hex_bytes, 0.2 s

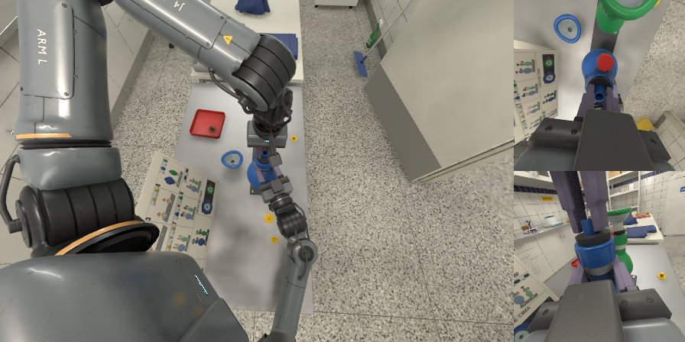R 23 554 257, -37 -1 93, 93 0 37, 47. L 24 479 257, -1 100 0, 100 1 -2, 20. Base. Head 49 67. Camera 1507, 0 92 39, 100 0 0

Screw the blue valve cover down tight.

8008008008008008009C77FE7FA8018197FEAA79F8800800800800800
